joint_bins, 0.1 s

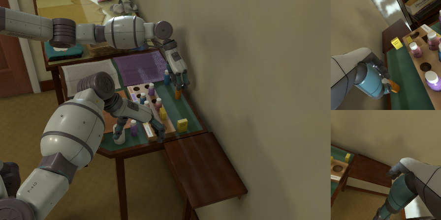R joints 69 69 -51 132 43 -87 72, 599 -309 233, 0 0 -100, 96 -28 0, 119, tips 21 -14 152, 30 130 154, 6 130 155. L joints 76 19 -42 58 74 -70 -62, 897 78 79, 12 -3 -99, -22 97 -6, 12, tips 22 -42 152, 30 -74 154, 6 -74 154. Torso joints 490. Base. Camera 379 -1128 1134, 26 68 -68, 94 -33 3

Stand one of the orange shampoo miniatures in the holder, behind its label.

128 128 128 128 128 128 128 255 128 128 128 128 128 128 128 128 128 128 128 128 129 128 128 129 0 128 128 128 128 128 128 129 127 129 128 128 128 128
